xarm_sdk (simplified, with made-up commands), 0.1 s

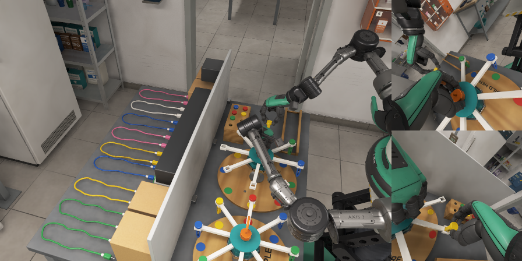R 451 -202 181, 5 4 -100, 96 -26 4, 15, tips 15 31 124, 24 61 125, 7 60 125, -10 43 56, -22 42 51. L 457 -54 157, 1 -1 -100, 38 92 0, 23, tips 17 -25 124, 23 -64 125, 3 -63 125, -12 -59 122, -28 -62 109. Base. Camera 451 790 1023, 22 -70 -68, -96 -29 -1
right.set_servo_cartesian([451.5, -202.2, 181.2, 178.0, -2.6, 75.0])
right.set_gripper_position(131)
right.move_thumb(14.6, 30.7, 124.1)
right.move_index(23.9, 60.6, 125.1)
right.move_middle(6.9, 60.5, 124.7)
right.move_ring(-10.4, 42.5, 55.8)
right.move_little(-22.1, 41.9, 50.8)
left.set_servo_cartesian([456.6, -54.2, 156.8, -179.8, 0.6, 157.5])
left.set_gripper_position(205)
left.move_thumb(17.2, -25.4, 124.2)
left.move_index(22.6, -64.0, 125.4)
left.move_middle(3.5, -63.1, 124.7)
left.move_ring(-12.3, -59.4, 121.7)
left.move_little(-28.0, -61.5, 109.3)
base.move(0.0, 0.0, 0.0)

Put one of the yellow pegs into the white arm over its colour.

right.set_servo_cartesian([452.4, -203.0, 170.1, 178.4, -2.4, 74.9])
right.set_gripper_position(0)
right.move_thumb(17.6, 55.4, 115.0)
right.move_index(21.5, 47.9, 120.4)
right.move_middle(6.0, 49.8, 120.1)
right.move_ring(-10.6, 42.7, 55.6)
right.move_little(-21.6, 41.9, 50.7)
left.set_servo_cartesian([456.7, -53.4, 141.5, -179.8, 0.1, 157.1])
left.set_gripper_position(73)
left.move_thumb(19.6, -64.5, 107.3)
left.move_index(20.3, -43.1, 117.4)
left.move_middle(4.1, -54.5, 121.3)
left.move_ring(-12.3, -59.9, 121.7)
base.move(0.0, -0.1, 0.0)
